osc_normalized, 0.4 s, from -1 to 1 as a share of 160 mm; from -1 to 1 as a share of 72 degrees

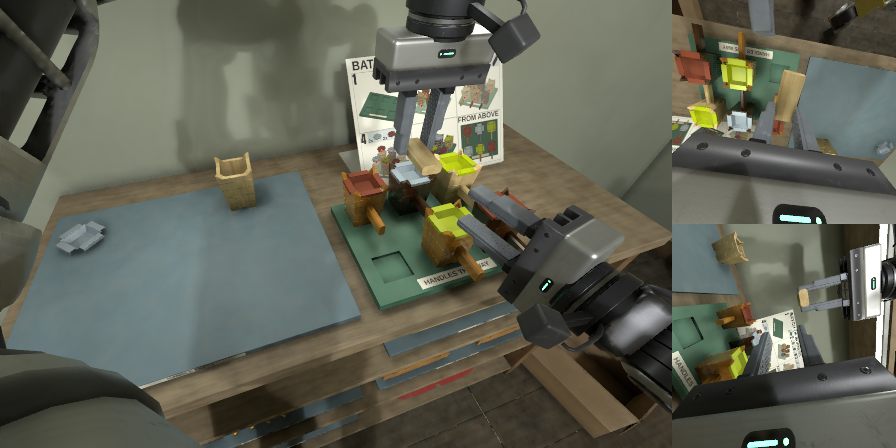R 427 8 1093, 55 83 0, 0 0 100, 36. L 467 102 1139, -1 1 -100, -66 75 2, 24. Base. Head 26 45. Camera 113 36 1338, 63 32 -71, 45 -90 0

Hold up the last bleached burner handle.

[0.000, 0.000, 0.000, 0.000, 0.000, 0.000, 0.35, -0.009, -0.186, -0.212, 0.000, -0.001, 0.166, 0.74, 0.000, 0.000, 0.000, 0.000, 0.000]
